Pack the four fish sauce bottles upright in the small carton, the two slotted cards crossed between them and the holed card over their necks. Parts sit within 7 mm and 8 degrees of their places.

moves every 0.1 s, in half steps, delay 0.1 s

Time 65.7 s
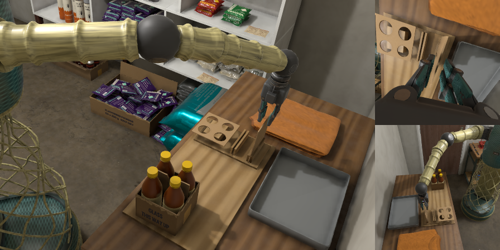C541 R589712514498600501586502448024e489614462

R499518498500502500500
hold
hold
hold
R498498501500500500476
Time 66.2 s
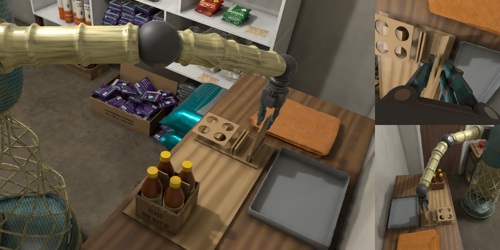C541 R589714514498600501585502448024e490615462

hold
R500500500
hold
R498496501
R498478501
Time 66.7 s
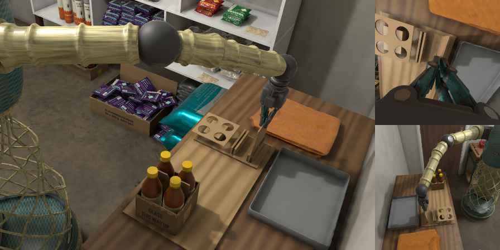C541 R589714514497600501585503448003e490615462

R500456500
R497426500
R497404500
R493394498
R487394493e487438473
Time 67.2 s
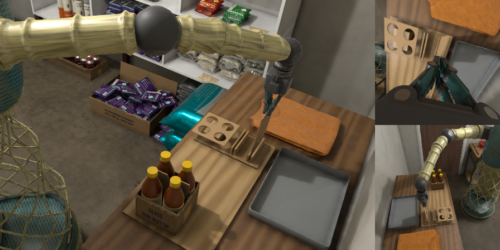C541 R588694513498600501585502448003e487601459

R479394483500498500500
R471398475
R458406464
R447416457501500502500
R436434446502498499500e458430409
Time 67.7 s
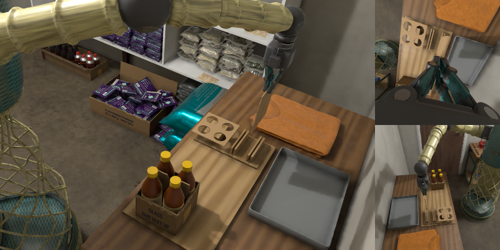C541 R579667506499600501586502448003e480580444

R427450437e453440400
R421468432e451452399
R418482432501500502500
R418494432
R415498432501498502500e447476404
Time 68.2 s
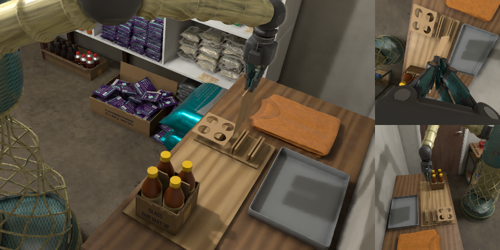C541 R557659488501600502586501449003e465566417

R414500430e443484403
R415500429500500500500e441488407
R415502429500500500500e438494409
R417502430e434500410
R415500432501498502500e432506411
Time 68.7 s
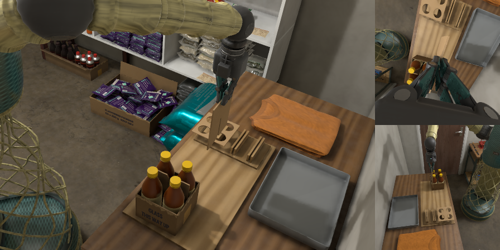C541 R534659468502600503587500450003e448563390

R415500429e429512411
R415502429500498500500e426520410
R415504429e425532411
R418510432e424542414
R424520437498500501500e431554419
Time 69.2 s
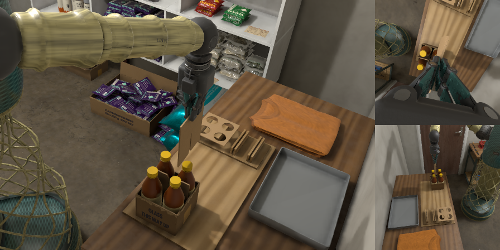C541 R511660449503600505587500451003e426571365

R444536453e452550441
R465548471500498500500e476540465
R483540488
R496520498
R498506501
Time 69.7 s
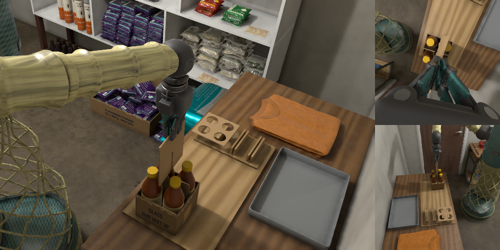C541 R502669442503600505588499452003e419580356

R498502501
hold
hold
hold
hold
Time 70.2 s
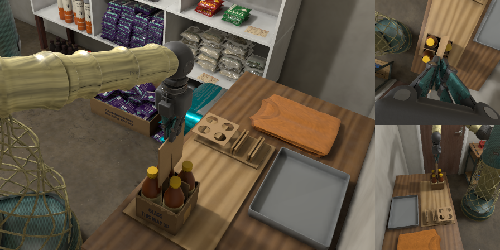C541 R502669441503600505588499452003e419580356

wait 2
R498508504
R498520504
R498530504
R498536501
R498540501e511514501
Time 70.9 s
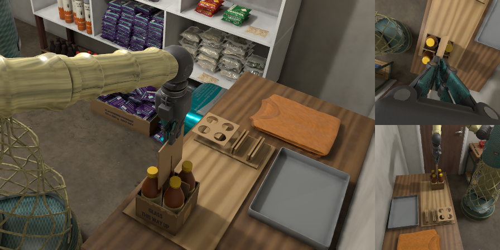C541 R502674442503600504588499452003e421580357

R498544501e513516500
R498546501e515514503
R498546501e514510505
R498542497e508512501
R495532494e503512498
